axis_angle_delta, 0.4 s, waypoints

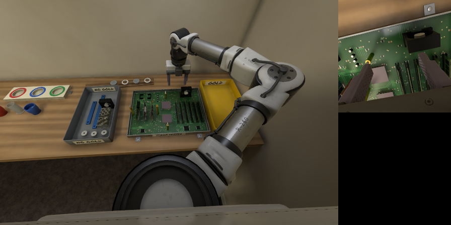R 774 -66 938, 1 0 -100, 2 -100 0, 74. Base. Head -2 54. Camera 242 -3 1411, 58 -2 -81, -4 -100 0

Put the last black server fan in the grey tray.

position: 0.9 -5.6 -1.3
base: 0.0 0.0 0.0
